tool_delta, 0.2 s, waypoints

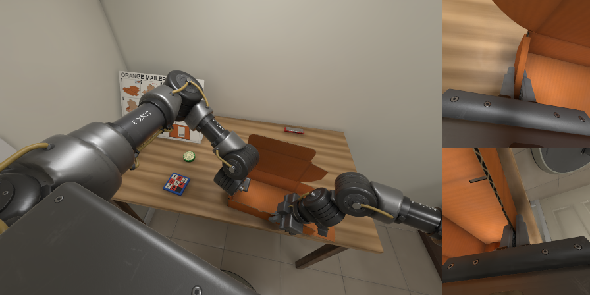R 180 642 230, -39 90 18, -34 4 -94, 2. L 60 644 375, 16 87 47, 94 1 -34, 9. Base. Head 27 49. Camera 687, 0 76 65, 100 0 0

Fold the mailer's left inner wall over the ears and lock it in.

R503500503499501501498 L503500496500500500491 B500500500
